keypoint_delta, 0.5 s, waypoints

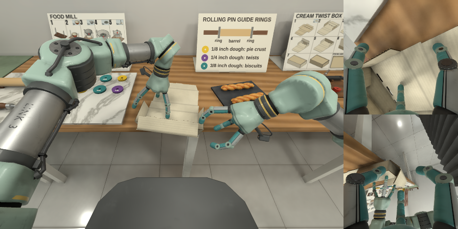R 128 376 280, -66 74 11, -63 -47 -61, 75, tips 0 -45 147, 39 23 146, -39 23 146. L -80 431 460, -26 96 -10, 14 14 98, 142, tips 0 82 147, 71 -41 147, -71 -41 147. Base. Head 0 46. Camera 463, 0 73 68, 100 0 0

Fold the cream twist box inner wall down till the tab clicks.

R499500499504502503497498499t500500500i501500500m500500500 L500515498499499501499499501t500500500i500500500m500500500 B500501499 E500500
